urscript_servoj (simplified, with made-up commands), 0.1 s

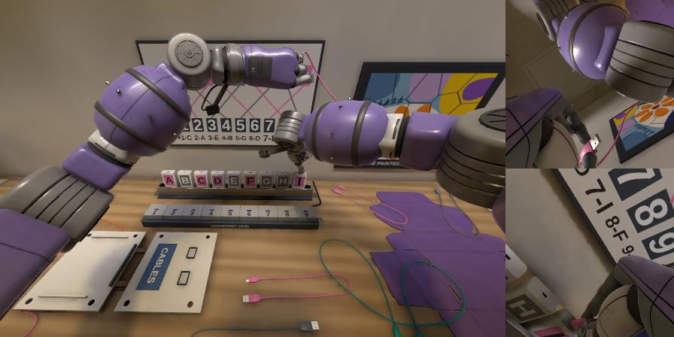R joints 131 22 -107 73 52 -75 57, 704 -161 121, 6 -42 -91, 99 -6 10, 0, tips 15 38 124, 16 54 126, 6 44 68, -10 40 60. L joints 110 18 -45 80 103 -46 -116, 644 -97 399, 79 -61 -5, 61 79 0, 4, tips 17 -34 107, 18 -60 107, 6 -45 63, -10 -43 56. Torso joints 340. Base. Head 0 33. Camera 200 0 440, 84 0 -54, 0 -100 0
right: servoj([2.2907, 0.3811, -1.8710, 1.2798, 0.9147, -1.3012, 1.0001])
right: rq_move(255)
right: set_thumb([0.015, 0.038, 0.124])
right: set_index([0.016, 0.054, 0.126])
right: set_middle([0.006, 0.044, 0.068])
right: set_ring([-0.010, 0.040, 0.060])
left: servoj([1.9172, 0.3079, -0.7769, 1.4048, 1.7941, -0.7959, -2.0271])
left: rq_move(245)
left: set_thumb([0.017, -0.034, 0.107])
left: set_index([0.018, -0.060, 0.107])
left: set_middle([0.006, -0.045, 0.063])
left: set_ring([-0.010, -0.043, 0.056])
set_torso([0.340])
set_base([0.000, 0.000, 0.0000])
set_head([-0.0012, 0.5713])

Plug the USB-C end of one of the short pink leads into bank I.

right: servoj([2.2856, 0.3807, -1.8758, 1.2893, 0.8970, -1.3081, 1.0307])
right: set_thumb([0.019, 0.067, 0.111])
right: set_index([0.022, 0.023, 0.111])
right: set_middle([0.006, 0.044, 0.065])
right: set_ring([-0.010, 0.041, 0.058])
left: rq_move(255)
left: set_thumb([0.017, -0.038, 0.105])
left: set_index([0.019, -0.056, 0.105])
left: set_ring([-0.010, -0.042, 0.056])
set_base([0.000, 0.000, -0.0001])
